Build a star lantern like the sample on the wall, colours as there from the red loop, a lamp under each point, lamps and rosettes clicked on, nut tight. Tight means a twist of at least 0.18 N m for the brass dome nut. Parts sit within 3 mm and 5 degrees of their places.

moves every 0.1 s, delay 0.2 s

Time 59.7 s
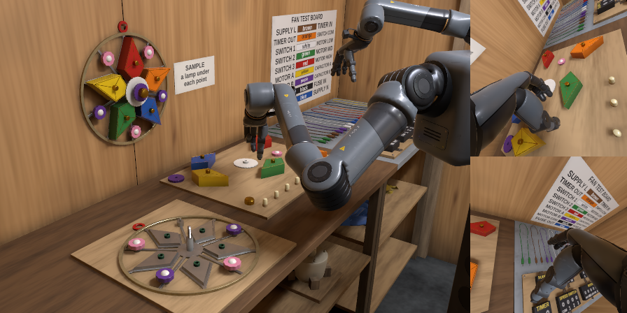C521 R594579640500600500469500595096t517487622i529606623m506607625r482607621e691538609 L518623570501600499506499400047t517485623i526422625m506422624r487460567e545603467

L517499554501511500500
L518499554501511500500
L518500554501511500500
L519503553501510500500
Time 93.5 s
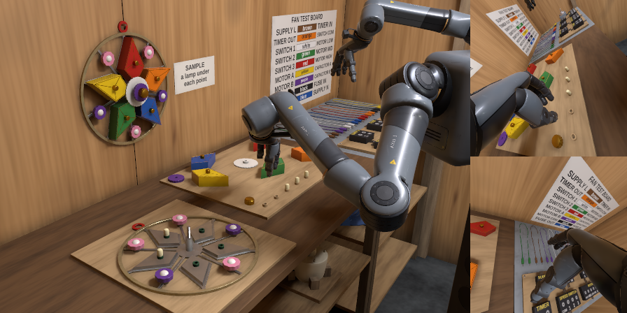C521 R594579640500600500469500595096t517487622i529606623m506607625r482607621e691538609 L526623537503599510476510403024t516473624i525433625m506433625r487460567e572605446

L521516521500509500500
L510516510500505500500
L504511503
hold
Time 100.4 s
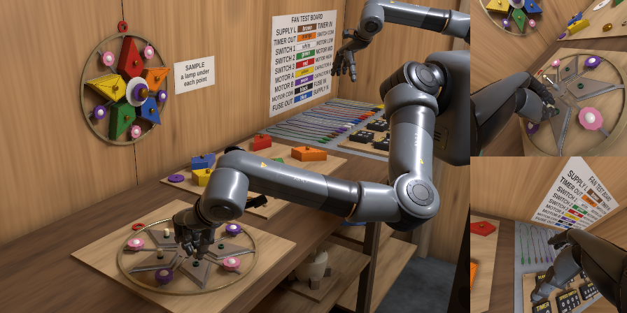C521 R594579640500600500469500595096t517487622i529606623m506607625r482607621e691538609 L478635452494599509562511422004t516464624i524444625m506443624r487458557e580601440

hold
L500501500
hold
hold
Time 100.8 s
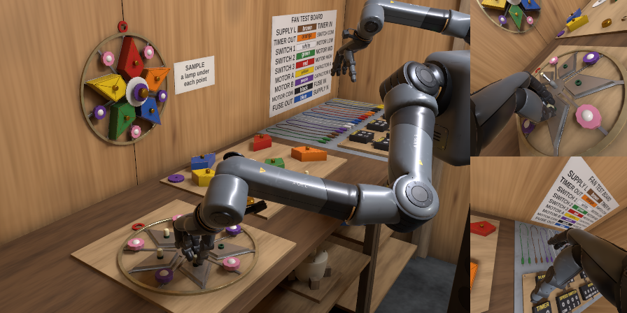C521 R593579640500600500469500595096t517487622i529606623m506607625r482607621e691538609 L478638452494599508562510422004t516464624i524444625m506443624r487458557e581602440

L500502500t503483494i499509497m500507497
L500505500t505471487i499515494m500513494r500500501
L500507500t506465482i498518492m500516491
L500509500r500499500
L500510500i499518492r500499499
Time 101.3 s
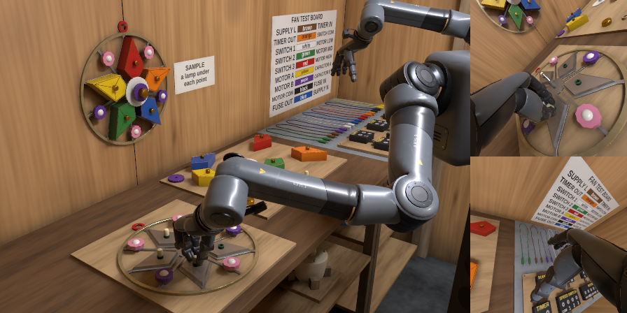C521 R594579640500600500469500595096t517487622i529606623m506607625r482607621e691538609 L478639452493599508562510422002t517463623i524444625m506444624r487458557e581602441

L499511501
Lm500516492r500500499
hold
hold
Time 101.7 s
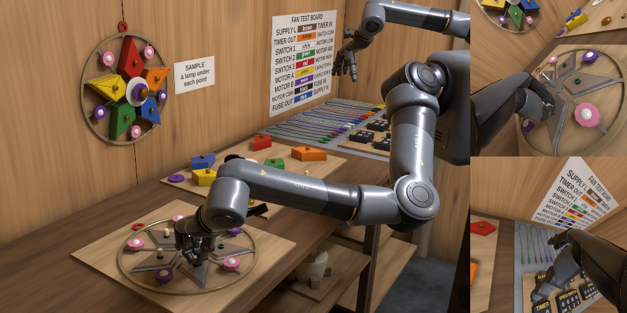C521 R594579640500600500469500595096t517487622i529606623m506607625r482607621e691538609 L478640452492599508562511422001t517462623i524445624m506444624r486457557e581603441

L499505500
L499500500t503475489i499514494m500512494
L499498501t501491497i500505498m500505498
L499497501t500501500i500499500m500500499
Lt500501500m500499500
Lt500501500i500498500m500498500
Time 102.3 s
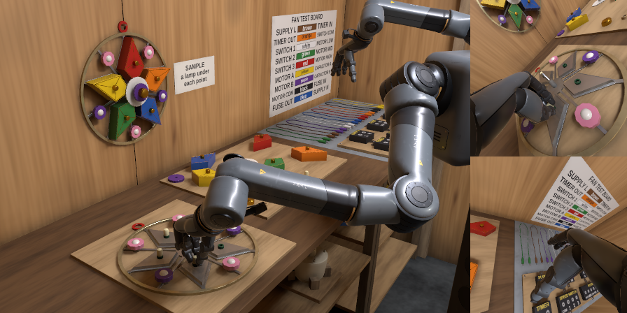C521 R593579640500600500469500595096t517487622i529606623m506607625r482607621e691538609 L478639452494599508562510422002t517463623i524444625m506443624r486457557e581602441

Lt500501500i500498500m500498500
Lt500504500i501494500m500494500r500501502
Lt500508500i501492500m500491500r500501505
Lm500494500r500502506
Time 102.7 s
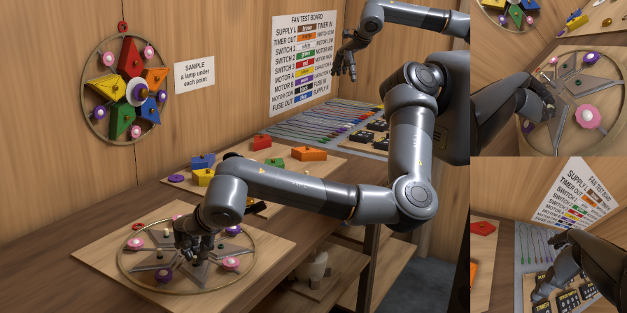C521 R594579640500600500469500595096t517487622i529606623m506607625r482607621e691538609 L478639452494599508562510422008t516466623i525442625m506441625r486457557e580602441

Lt500504500r500502506
Li500499500r500501505
L501491501500501500500i500499500
L503480503500503500500r500500502
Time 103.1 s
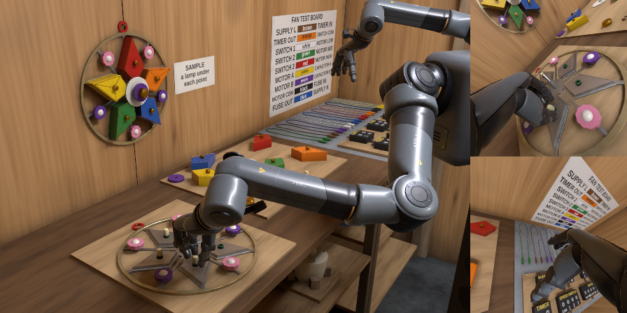C521 R594579640500600500469500595096t517487622i529606623m506607625r482607621e691538609 L478639452494599508562510422023t516473623i525434625m506433624r487459563e580602441

L508471512500508500500m500499500
L514466524500514500500
L520472535500517500500
L524483542500518500500
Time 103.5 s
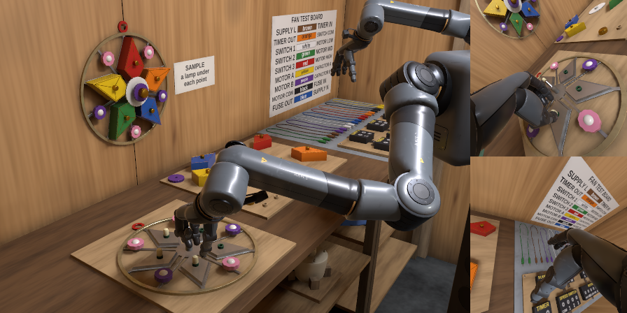C521 R593579640500600500469500595096t517487622i529606623m506607625r482607621e691538609 L480631454494599508557510419023t516473623i525433625m506433624r487460566e581600439

L526492546501519499500
L527497548501519499500
L528500548501518499500
L528500548501518499500e502502501
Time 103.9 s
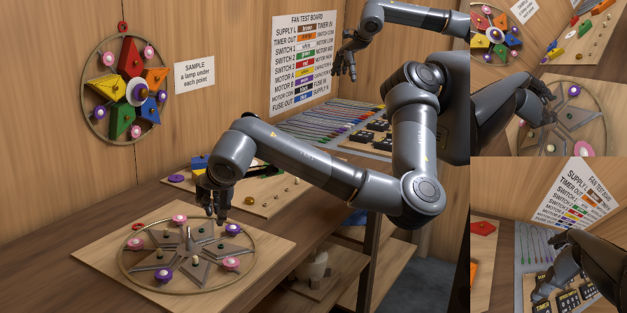C521 R594579640500600500469500595096t517487622i529606623m506607625r482607621e691538609 L490623471496600509534510406024t516473623i525433625m506433624r487460566e582599438

L528500549501519500500
L527500548501519500500
L527500548500518499500
L527500548500518499500
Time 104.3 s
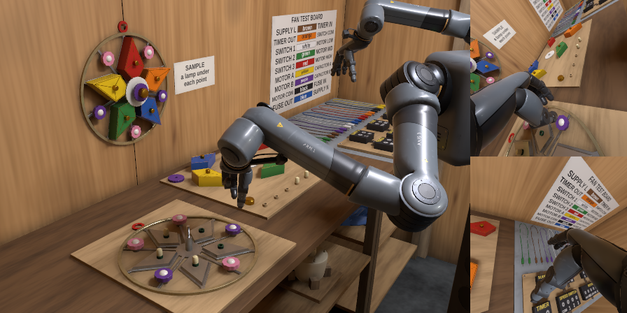C521 R594579640500600500469500595096t517487622i529606623m506607625r482607621e691538609 L503623492499599510507510401024t516473623i525433625m506433624r487460566e584601439

L527499548501518500500
L526499547501518500500
L526499547501518499500
L527500547501518499500
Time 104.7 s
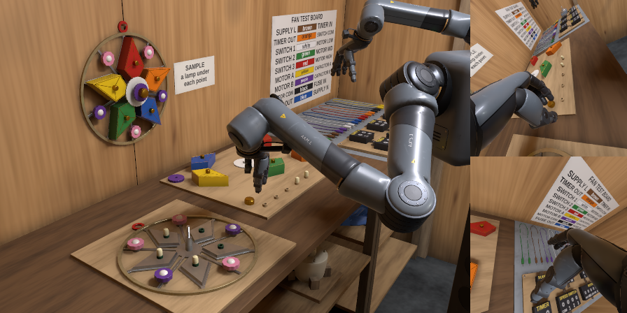C521 R593579640500600500469500595096t517487622i529606623m506607625r482607621e691538609 L516623512502599510480510403024t516473623i525433625m506433624r487460566e579602441

L527500547500518500500
L527499548500518500500
L527500548501518500500
L527502548501518500500
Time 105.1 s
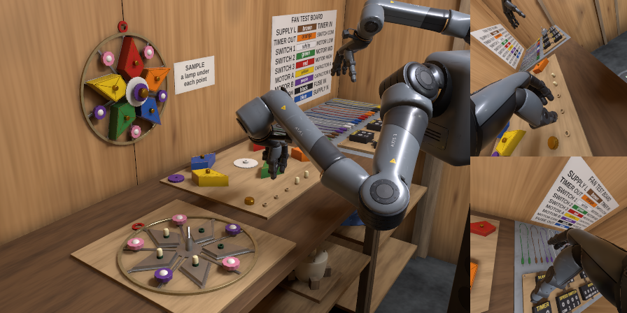C521 R593579640500600500469500595096t517487622i529606623m506607625r482607621e691538609 L529623532506599509454510412024t516473623i525433625m506433624r487460566e569604446

L526507545501517500500
L523513541501516499500
L516516529501512499500
L508516515501507500500
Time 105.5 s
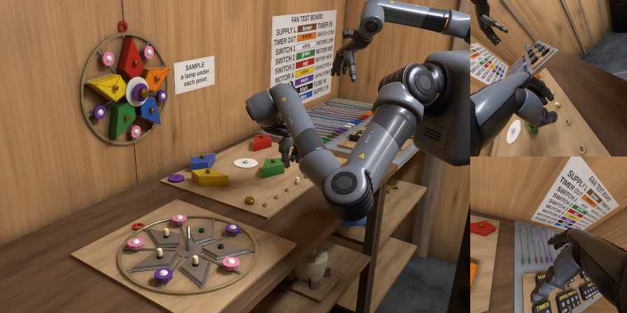C521 R594579640500600500469500595096t517487622i529606623m506607625r482607621e691538609 L541624552508599507432511427024t516473623i525433625m506433624r487460566e555604457

L503512506
L501505501
L501501499500500500500
L500500500
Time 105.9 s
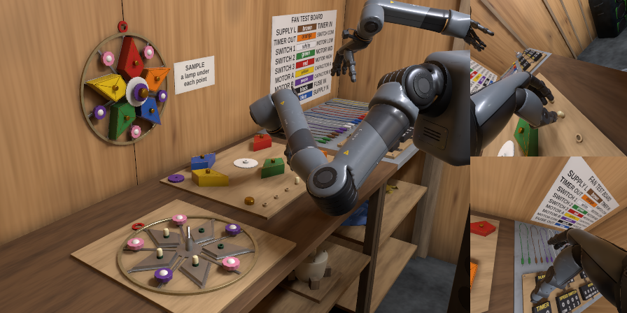C521 R594579640500600500469500595096t517487622i529606623m506607625r482607621e691538609 L546631560509599506424511436024t516473623i525433625m506433624r487460566e550606464

hold
hold
hold
hold
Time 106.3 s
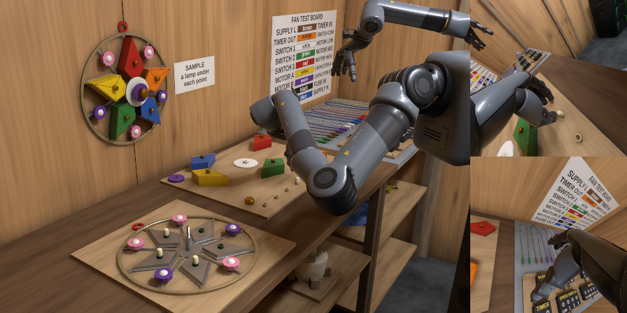C521 R593579640500600500469500595096t517487622i529606623m506607625r482607621e691538609 L546631560509599506424511436024t516473623i525433625m506433624r487460566e550606464

hold
L500505500
L500511500
L500516500
L500519500
L501518500
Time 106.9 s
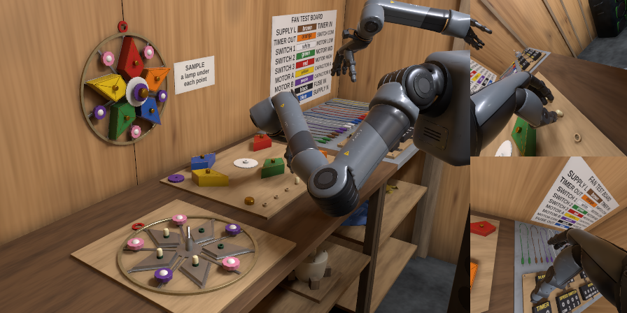C521 R594579640500600500469500595096t517487622i529606623m506607625r482607621e691538609 L546633560510599506424511437024t516473623i525433625m506433624r487460566e551606464

L500513500t500497500i500503500m500503500
L500508500t500495500i499505500m500505500
Li499505500m500505500
Lt500496500i499506500m500505500
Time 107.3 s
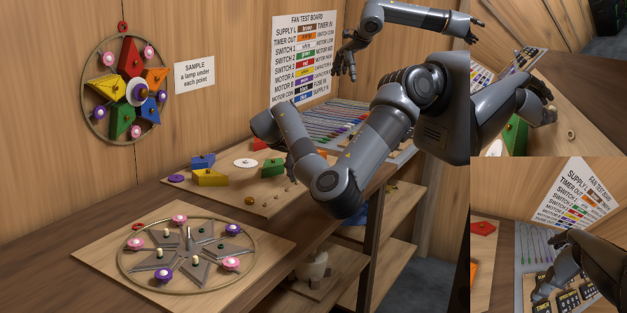C521 R593579640500600500469500595096t517487622i529606623m506607625r482607621e691538609 L546641560510599506424511436023t516473623i525434625m506433624r487460566e552607463

L500500500t500496500i499506500m500505500
Lt500496500i499506500m500505500
Lt500496500i499506500m500505500
Lt500501500i499506500m500505500
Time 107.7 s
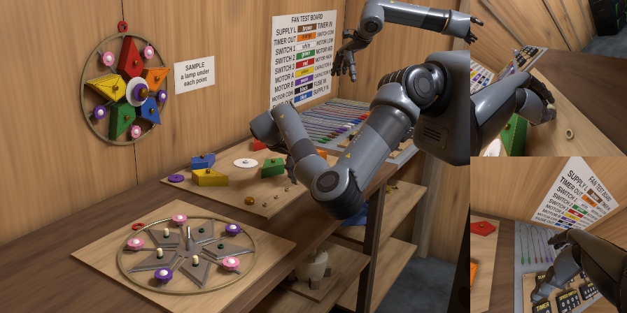C521 R594579640500600500469500595096t517487622i529606623m506607625r482607621e691538609 L546642560509599506424511436010t516467623i525441625m506440625r487460566e553607463

Lt501497499i500502499m500501499
Lt501492498i500503498m500502498r500500498
Lt501490497r500500497
Lt501493498
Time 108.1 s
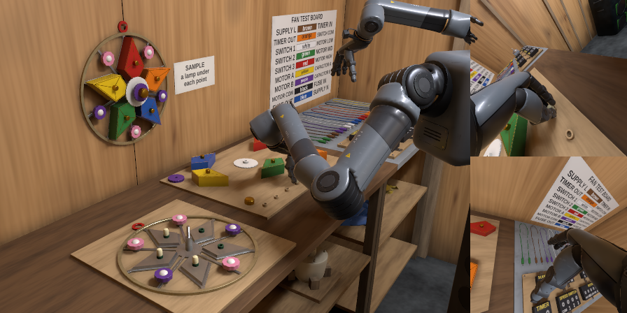C521 R594579640500600500469500595096t517487622i529606623m506607625r482607621e691538609 L546641560509599506424511436006t516467624i524445626m506443625r487460566e553607463

Li500504499m500503499r500500497
L500498500r500500497
L500488499
L499476498
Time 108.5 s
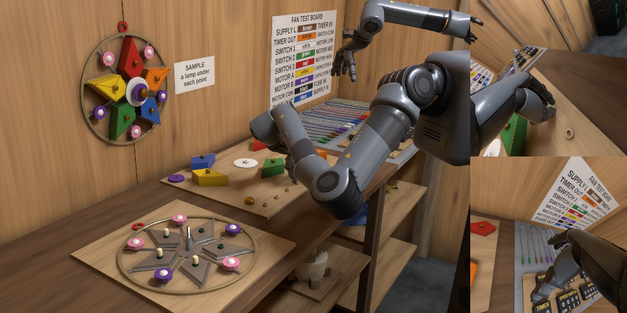C521 R593579640500600500469500595096t517487622i529606623m506607625r482607621e691538609 L546642560509599506424511436005t517464623i524444625m506442624r487460563e553607463

L495465491500496500500r500499498
L490460481500491500500
L484468469500487500500
L479479459500485500500t500493498r500499499
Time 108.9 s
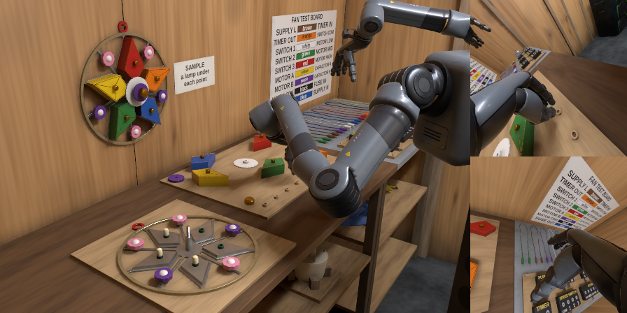C521 R593579640500600500469500595096t517487622i529606623m506607625r482607621e691538609 L546634559509599506424511436005t517465623i524444625m506443624r487460561e552606462

L475490454500484499500i500505498m500504499r500499499
L474497452500484499500t500492498r500499498
L473500451499484500500t501492498
L474501451499484500500m500504498
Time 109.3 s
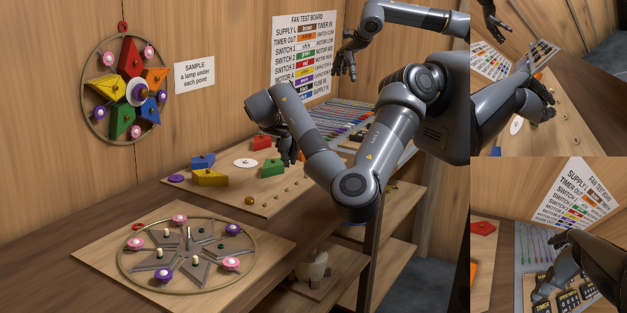C521 R594579640500600500469500595096t517487622i529606623m506607625r482607621e691538609 L536622543507599509441512420004t516465623i524445625m506443625r487458559e561604451

L474501452500484500500
L474501452500484500500
L474501452499484500500
L474501453499484500500
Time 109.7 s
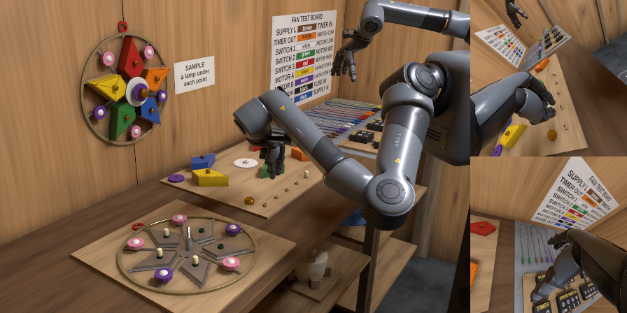C521 R594579640500600500469500595096t517487622i529606623m506607625r482607621e691538609 L523621523505599511462512408004t516465623i524445625m506443625r487458557e574603443

L475500453499484500500
L475500452499483500500
L474500452500484500500
L474501453500484500500
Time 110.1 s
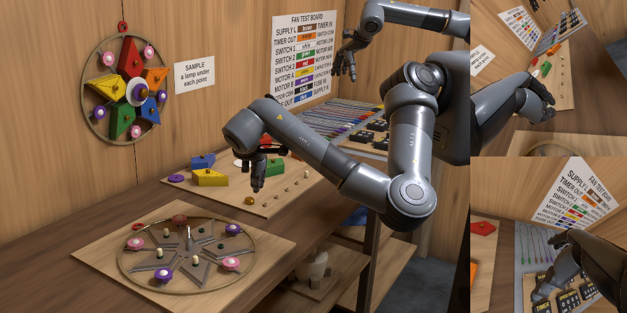C521 R593579640500600500469500595096t517487622i529606623m506607625r482607621e691538609 L511622502503599511485512402004t516465623i524445625m506443625r487458557e580601440

L474505453499484500500
L476510455499484501500
L480520462499485501500
L484527471499486500500
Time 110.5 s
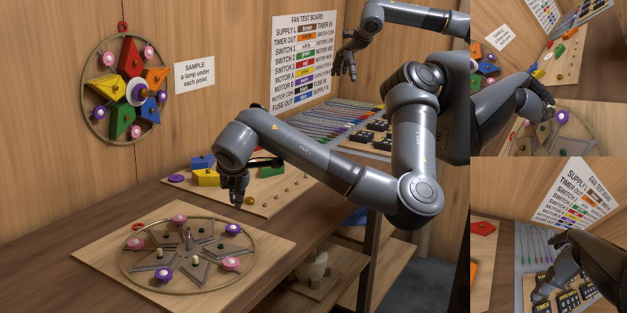C521 R594579640500600500469500595096t517487622i529606623m506607625r482607621e691538609 L499622482500599512510512401004t516465623i524445625m506443625r487458557e582600438

L491526483500491500500
L496521494500495501500
L499511500
hold
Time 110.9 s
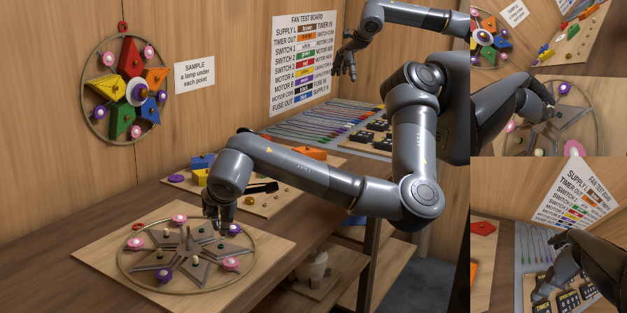C521 R593579640500600500469500595096t517487622i529606623m506607625r482607621e691538609 L491632469498599511529511405004t516465623i524445625m506443625r487458557e583601439

L501500501499500500500
hold
hold
hold
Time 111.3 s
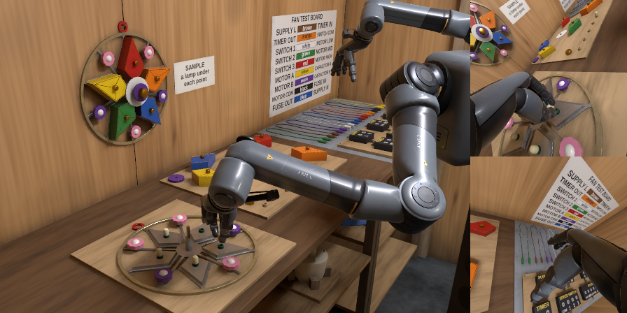C521 R594579640500600500469500595096t517487622i529606623m506607625r482607621e691538609 L491635469497599511530511405004t516465623i524445625m506443625r487458557e584602440

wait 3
L500503501498500500500
L499506502496500500500
L499507501
L500507501498500500500
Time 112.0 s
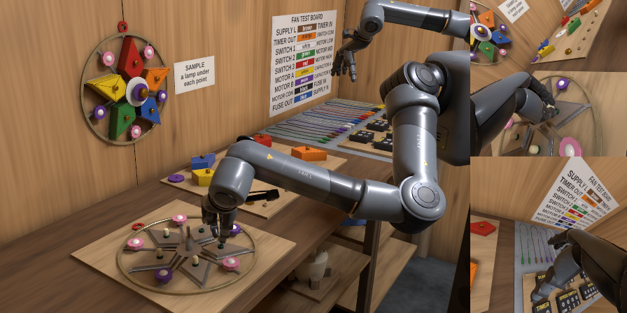C521 R594579640500600500469500595096t517487622i529606623m506607625r482607621e691538609 L491636469497600509530510405004t516465623i524445625m506443625r487458557e584602440

L501505500
hold
hold
hold
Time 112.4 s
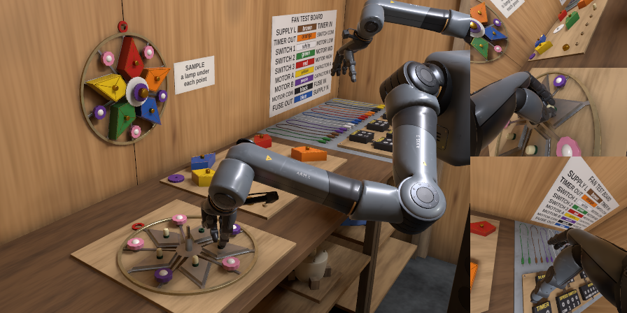C521 R594579640500600500469500595096t517487622i529606623m506607625r482607621e691538609 L491638469497600506530506405004t516465623i524445625m506443625r487458557e584603440

L500502500t502483494i499508497m500507496
L500505500t504472488i499514494m500513493r500500501
L500507500t505466483i499518492m500516491
L500509500r500499500
L500510500
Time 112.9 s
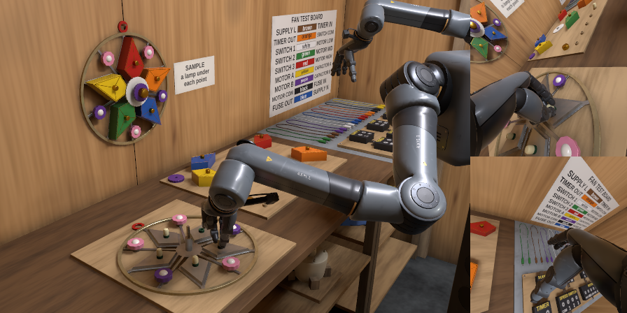C521 R594579640500600500469500595096t517487622i529606623m506607625r482607621e691538609 L491639469496600506530507405002t517464623i524446624m506444624r487458557e584603440

L499511501r500500499
hold
hold
hold
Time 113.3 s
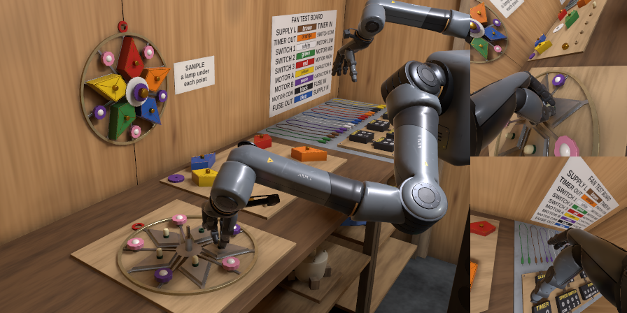C521 R594579640500600500469500595096t517487622i529606623m506607625r482607621e691538609 L491639469496600506531507405001t517463623i524447624m506444624r486457557e584603441

L499505500
L499500500t503475489i499513494m500512494
L499498500t501491497i500505498m500505498
L499497500t500501500i500499500m500500499
Lt500501500m500499500
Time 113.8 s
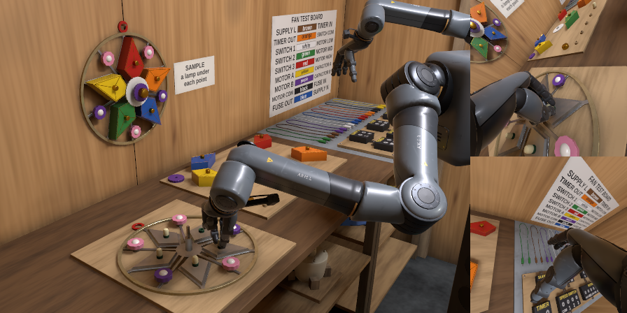C521 R594579640500600500469500595096t517487622i529606623m506607625r482607621e691538609 L491639469496600506530507405001t517463623i524446624m506444624r486457557e584603440

Lt500501500i500499500m500498500
Lt500501500i500498500m500498500
Lt500505500i501493500m500495500r500501501
Lt500508500i501488500m500492500r500501505
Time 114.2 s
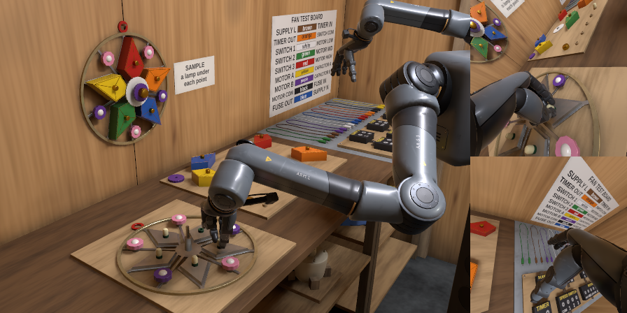C521 R594579640500600500469500595096t517487622i529606623m506607625r482607621e691538609 L491639469497600506530506405006t517466623i524444625m506441624r486457557e584603440

Lt500506500i501491500m500494500r500501505
Li500496500m500497500r500501506
L501499500r500501505
L501492501500501500500t500501500m500499500r500501504
